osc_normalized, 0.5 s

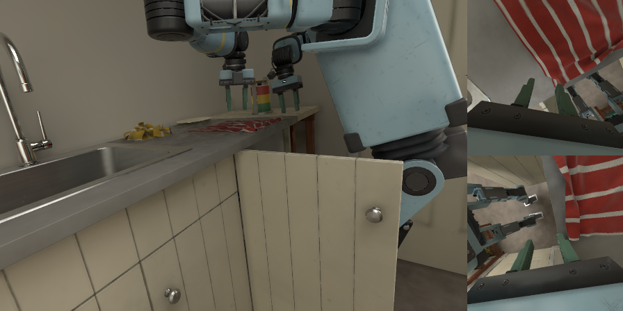R 281 -115 958, -12 11 -99, 99 -6 -13, 47. L 383 117 1001, 9 -1 -100, -76 -65 -7, 42. Base. Camera -70 836 1064, 54 -80 -26, -84 -53 -12

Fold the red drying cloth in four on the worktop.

[0.100, -0.017, 0.139, -0.001, -0.051, 0.001, 0.09, 0.083, -0.003, 0.044, -0.003, 0.030, -0.414, 0.19, 0.000, 0.000, 0.000]
